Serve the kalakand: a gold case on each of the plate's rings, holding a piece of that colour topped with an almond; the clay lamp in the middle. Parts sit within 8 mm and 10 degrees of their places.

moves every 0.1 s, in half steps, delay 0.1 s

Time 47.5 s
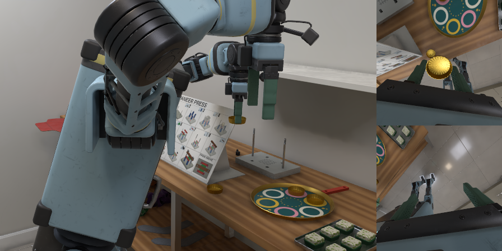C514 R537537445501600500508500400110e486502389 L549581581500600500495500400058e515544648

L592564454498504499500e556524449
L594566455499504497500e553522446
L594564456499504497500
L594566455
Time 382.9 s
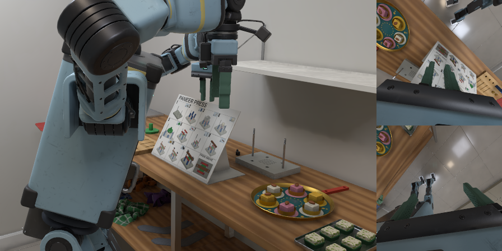C514 R519537468501600500506500400110e467501413 L519566612500600500412500547024e488537679

B495517497
B495519497
B494521497
B493523496
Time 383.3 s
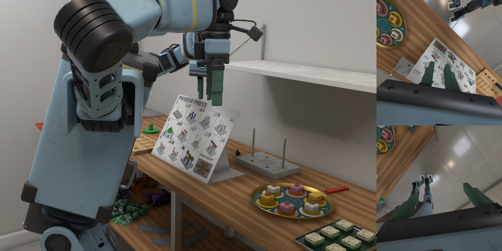C514 R515537475501600500505500400110e463501421 L517566620500600500412500547024e487537686

B493526496
B492528496
B491530495
B491532494
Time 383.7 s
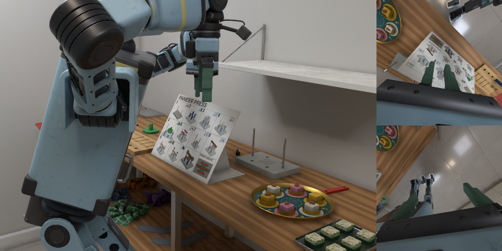C514 R510537486501600500504500400110e457501433 L514566631500600500413500549024e484537698

B491534494
B490535495
B490536495
B490537494
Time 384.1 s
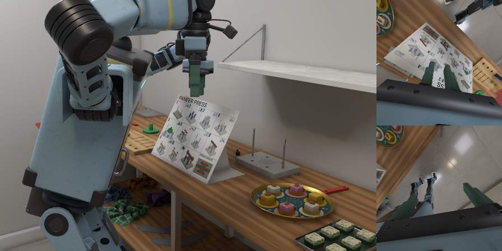C514 R504537500501600500502500400110e450501448 L510566645500600500413500550024e482537712

B490538493
B489538493
B489538494
B489539494
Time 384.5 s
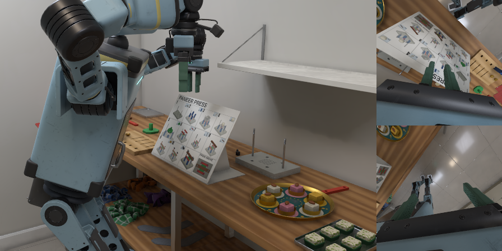C514 R496537517501600500500500400110e442501464 L506566662500600500415500552024e480537728

B489540494
B489540494
B489539494
B489538493
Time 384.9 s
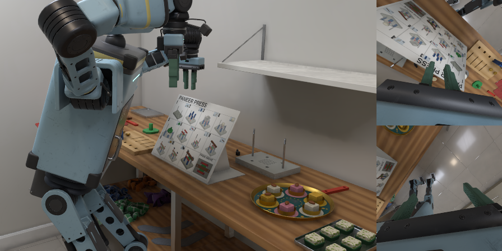C514 R491537532501600500498500400110e435501481 L503566676500600500415500553024e477537744

B489537493
B490536494
B490535495
B491533495
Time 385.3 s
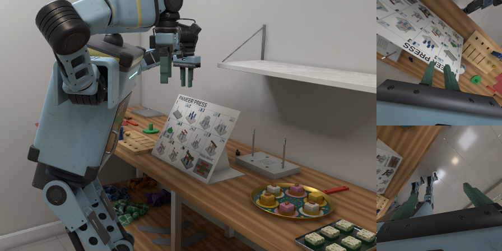C514 R485537547501600500496500400110e428501497 L500566690500600500417500555024e475537759

B491532495
B492531495
B492529495
B492526495
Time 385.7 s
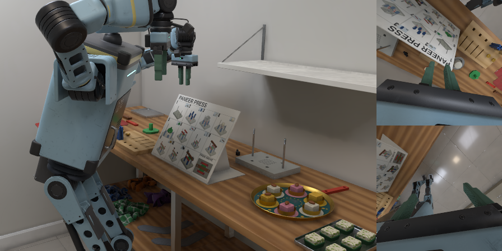C514 R480537561501600499494500400110e423501511 L497566704500600500418500557024e474537772

B493524496
B494522497
B494520497
B495517497
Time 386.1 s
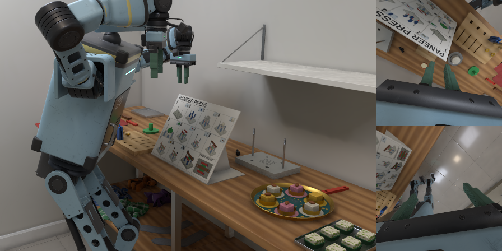C514 R477537569501600500493500400110e419501521 L496566712500600500418500557024e473537781

B496515497
B497512498
B498509499
B498506499
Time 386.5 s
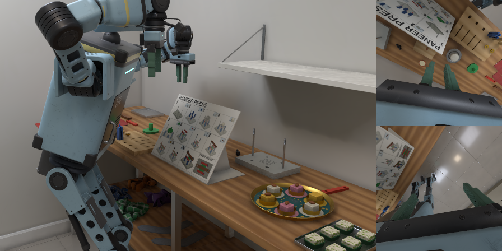C514 R476537574501600499493500400110e417501526 L495566717500600500418500558024e473537787

B499504499
hold
hold
hold
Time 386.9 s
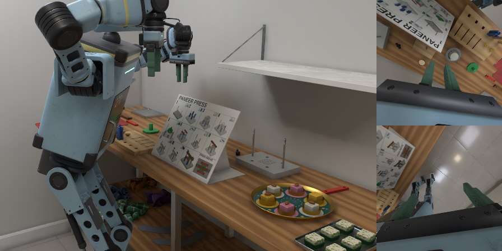C514 R475537575501600499493500400110e416501527 L495566718500600500418500558024e473537788

hold
hold
L504512508
L509526518
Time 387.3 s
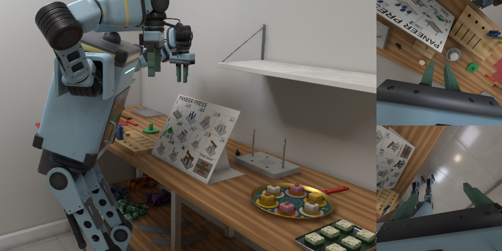C514 R475537575501600500493500400110e416501527 L495567718500600500419500558024e473537788

L517548531500502500500
L522568543
L529586547500504500500
L532594544
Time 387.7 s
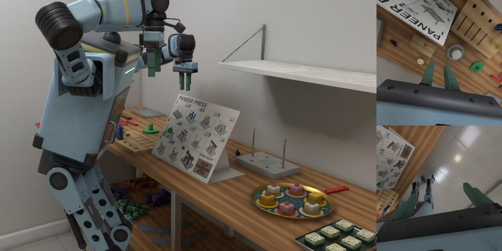C514 R475537575501600500493500400110e416501527 L500582727500600500420500559024e465545794

L535602534500504500500
L536606520e490528505
L535608501500504500500
L537606482
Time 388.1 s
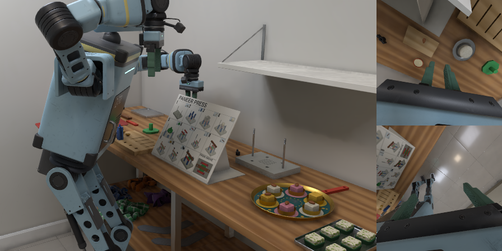C514 R475537575501600500493500400110e416501527 L509608732499600500421499562024e463552795

L536604465498502499500
L532600453498504499500
L529590448
L525576447501502498500e547534458
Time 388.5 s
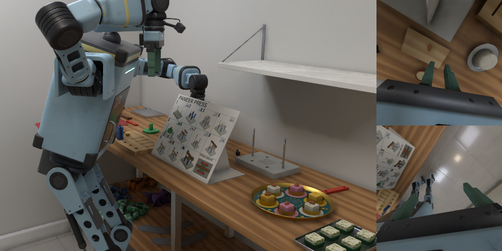C514 R475537575501600499493500400110e416501527 L515627724499600500423499564024e473562787

L517554459e534522467
L512532475
L506514489
hold
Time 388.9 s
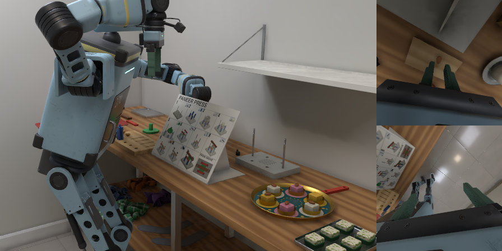C514 R475537575501600500493500400110e416501527 L517636718500600501423499564024e478565782

hold
hold
hold
L501512498498502499500
L501524498
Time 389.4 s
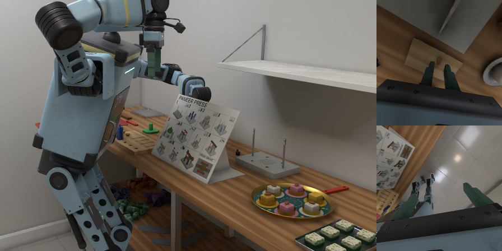C514 R475537575501600500493500400110e416501527 L517637717500600500424500565024e478566782

L500530500500502500500
L500530500
L500524500
L500516500
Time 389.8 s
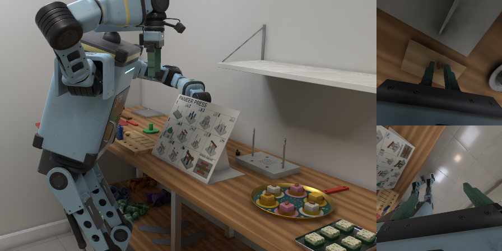C514 R475537575501600500493500400110e416501527 L517643717500600500424500565024e478568781

L501508498
L501504498500500500497
L500502500
L500500500500500500497
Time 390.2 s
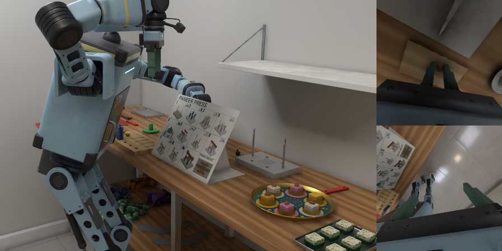C514 R475537575501600500493500400110e416501527 L517644717500600500424500565021e478569781

hold
L500500500500500500497
hold
L500500500500500500497
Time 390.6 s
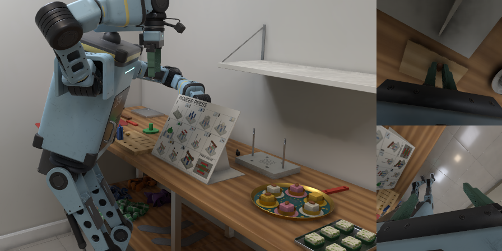C514 R475537575501600500493500400110e416501527 L517644717500600500424500565014e478569781

hold
L500496500
L499484502
L499464504
L491434516
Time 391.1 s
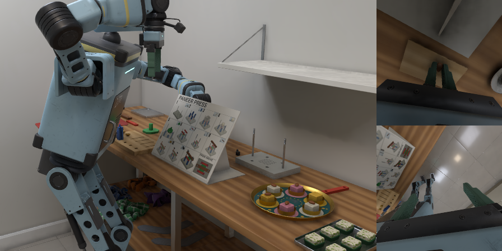C514 R475537575501600500493500400110e416501527 L517640718500600500424500565014e478567782

L482408530
L473394544
L466392552e452444545
L461392550
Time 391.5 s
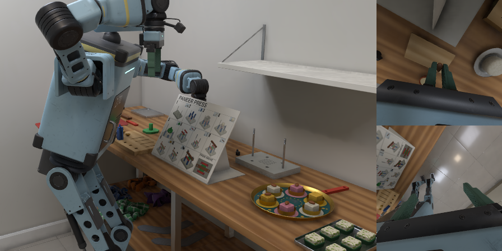C514 R475537575501600500493500400110e416501527 L513621725501600500424501565014e469557791

L457392543
L452388527
L447388508502502501500
L447390483
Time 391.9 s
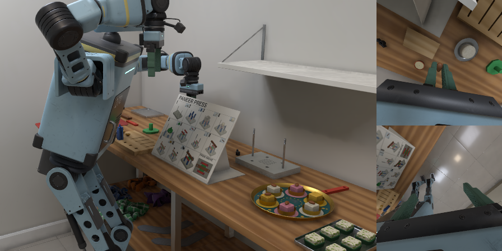C514 R475537575501600500493500400110e416501527 L502593732501600499424501565014e460548797

L449394463e526460483
L455404452e540456475
L460416449
L470440457
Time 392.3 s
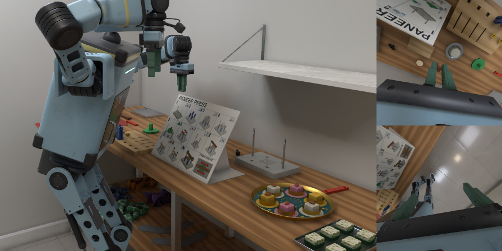C514 R475537575501600500493500400110e416501527 L492574724501600500425501566014e467540792

L480464471
L492482487
hold
L500500500
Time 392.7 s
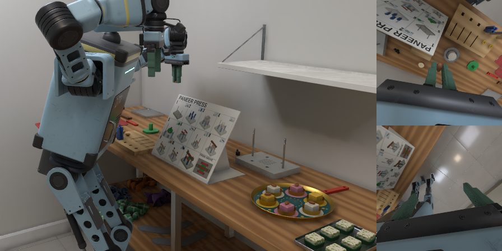C514 R475538575501600500493500400110e416501527 L489566719500600500424501566014e470537789

hold
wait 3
B501498500
B502495500
B502493500
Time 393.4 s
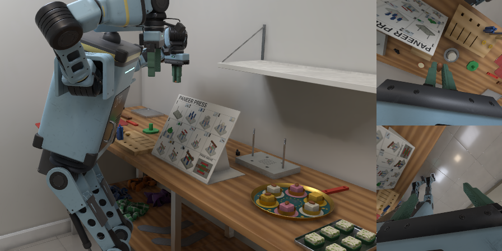C514 R475537574501600499493500400110e417501526 L489567718500600499425501566014e471537789

B503491501
B504489501
B504487501
B505485501
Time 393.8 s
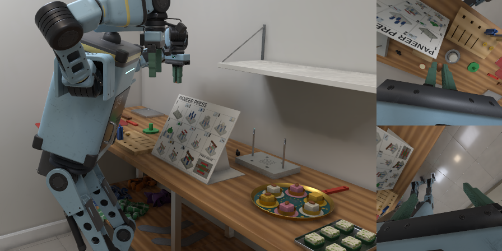C514 R477537569501600499493500400110e418501522 L490567713500600499424501565014e472537784

B506483501
B507481501
B507479501
B507477501
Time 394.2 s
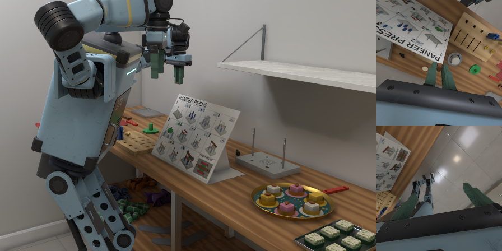C514 R479537562501600499493500400110e421501513 L492567706500600499424501565014e474537776

B508475501
B509473501
B510472501
B510471501
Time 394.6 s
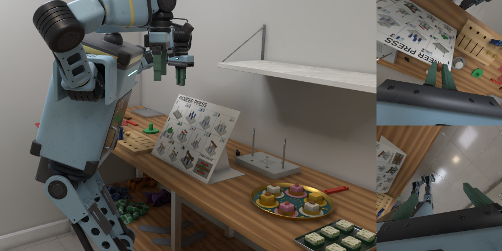C514 R483537549501600500493500400110e425501501 L495566693500600499424501565014e476537764

B511470502
B511468502
B511466502
B512465502
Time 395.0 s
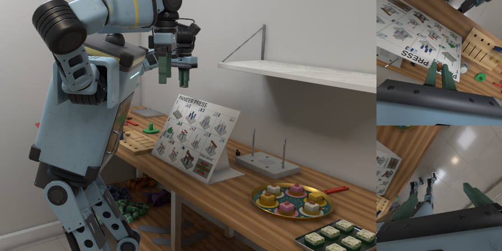C514 R487537535501600499494500400110e429501487 L499567679500600499424501565014e479537750

B512464502
B513463502
B513463502
B513462502
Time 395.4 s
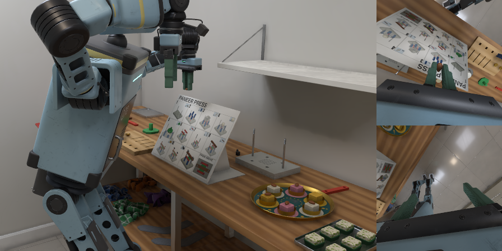C514 R493537519501600500495500400110e435501470 L503566663500600499423500564014e483537734

B513461502
B513460502
B513461502
B514461502
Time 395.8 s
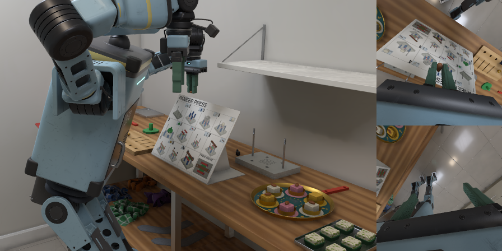C514 R498537502501600500495500400110e441501453 L508566646500600499423500564014e487537716

B514460502
B514460502
B513460502
B513461502
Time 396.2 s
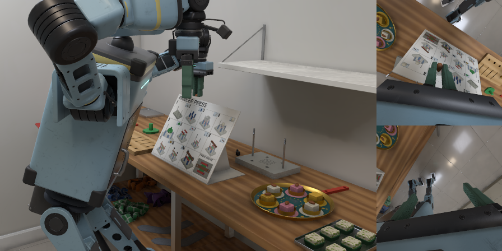C514 R504538484501600500496500400110e447501435 L513567628500600499422500563014e492537699

B513462502
B513462502
B513462502
B513463502
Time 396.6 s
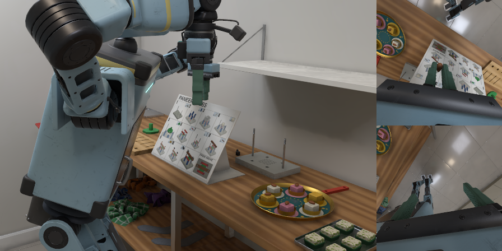C514 R509537470501600500496500400110e453501418 L517567614500600499422500563014e496537682

B512464501
B512465501
B512466502
B511467502
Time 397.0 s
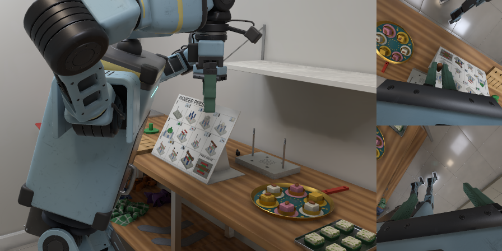C514 R514537454501600500497500400110e458501402 L521566598500600499422500562014e501537667

B510468502
B510470502
B510472501
B509473501
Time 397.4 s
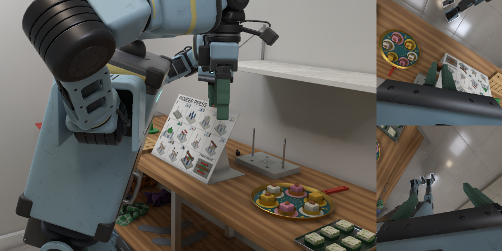C514 R519537439501600500497500400110e463501389 L526566583500600500421500562014e504537653

B509475501
B508477501
B507478501
B507480501
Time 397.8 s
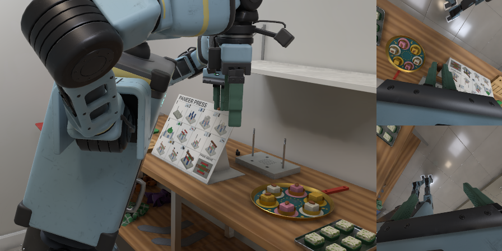C514 R523537428501600500498500400110e467501378 L529567573500600499421500562014e507537643

B506483501
B505485501
B504486501
B504488501
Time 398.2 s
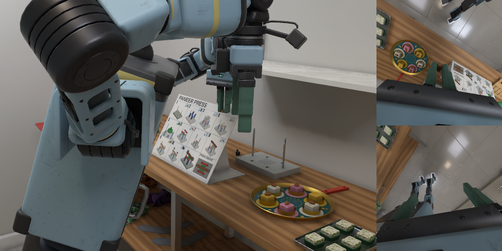C514 R526537422501600500498500400110e469501371 L531567566500600499421500561014e509537636

B503491500
B503493500
B502495500
hold
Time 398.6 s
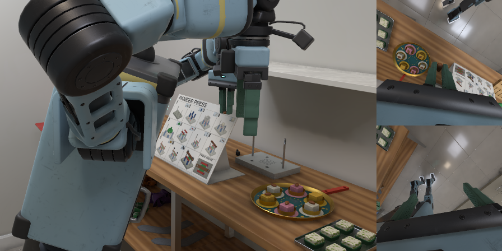C514 R527537418501600500498500400110e471501368 L532566563500600500421500561014e510537633

hold
hold
hold
hold
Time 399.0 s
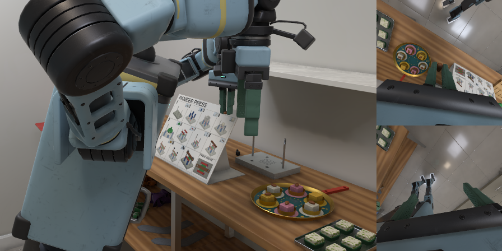C514 R527537418501600500498500400110e471501368 L532566563500600499421501561014e510537633

hold
L512510502500504500500
L530524503500510500500
L556542508499516502500
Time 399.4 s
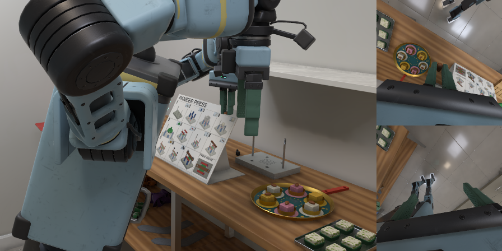C514 R527537418501600500498500400110e471501368 L535569563500600500423500564014e511538632

L579560509500522500500
L593570511500528500500
L599574513500530500500e524530485
L601576511501530498500
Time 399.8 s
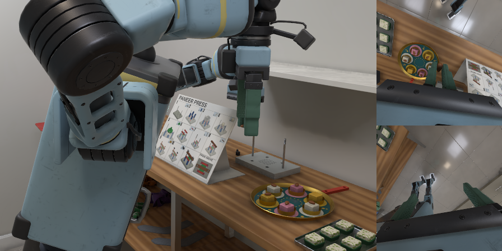C514 R527537418501600500498500400110e471501368 L552582565499600500435500576014e515546630

L603578512501530498500
L605578513499530497500
L603578512499530497500
L601578511501530498500
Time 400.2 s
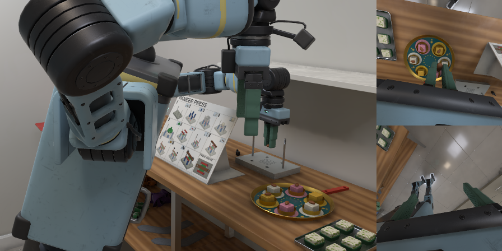C514 R527537418501600500498500400110e471501368 L577601569499600500456500590014e523553623

L603578512501530498500e542524453
L606578511499530497500e545522445
L604578510499530497500e548526436
L593580511501528498500
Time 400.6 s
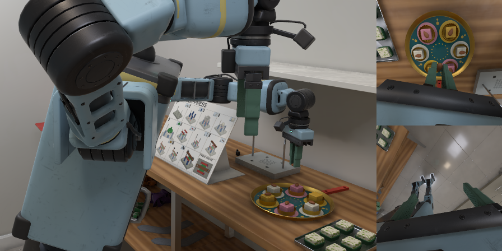C514 R527537418501600500498500400110e471501368 L596617571499600500475500597014e533559611

L583574510501524498500
L557558506499516497500
L533540502499510497500
L515518500
